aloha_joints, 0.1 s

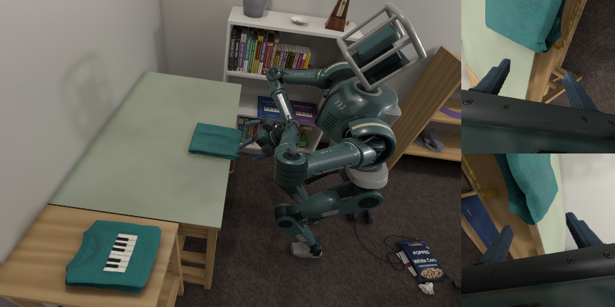R joints 76 23 -124 128 -11 -107 28, 426 -79 30, 96 0 -28, 28 0 96, 85. L joints 95 35 -112 136 37 -87 20, 418 108 64, 69 1 -72, -72 0 -69, 85. Torso joints 228. Base. Camera 474 894 826, 2 -71 -71, -99 -12 9
[1.664, 0.611, -1.947, 2.377, 0.646, -1.515, 0.342, 0.77, 1.331, 0.409, -2.156, 2.237, -0.196, -1.862, 0.489, 0.77, 0.228, 0.000, 0.000, 0.000]

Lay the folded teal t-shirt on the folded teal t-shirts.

[1.605, 0.545, -2.030, 2.382, 0.416, -1.612, 0.443, 0.77, 1.290, 0.418, -2.139, 2.219, -0.246, -1.859, 0.462, 0.77, 0.228, 0.000, 0.000, 0.000]
